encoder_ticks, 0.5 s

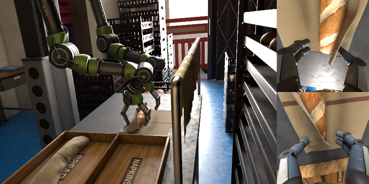R joints -12 2 78 9 -114 15, 406 -142 37, 8 0 -100, 100 -3 8, 68, tips 0 -44 145, 12 42 147, -12 42 147. L joints -24 8 71 13 -112 23, 412 56 35, 8 0 -100, -100 4 -8, 68, tips 0 43 146, 12 -42 147, -12 -42 146. Torso joints 812. Base. Camera 716 -1063 470, -29 91 -29, 96 28 -8
1917,2074,2936,2146,746,2214,68,0,-44,145,12,42,147,-12,42,147,1780,2137,2857,2196,776,2307,68,0,43,146,12,-42,147,-12,-42,146,812,0,0,2048

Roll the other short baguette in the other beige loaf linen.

1917,2083,2896,2143,777,2209,68,0,-43,145,12,42,146,-12,42,146,1779,2148,2812,2194,810,2299,68,0,43,146,12,-42,147,-12,-42,147,827,0,0,2048
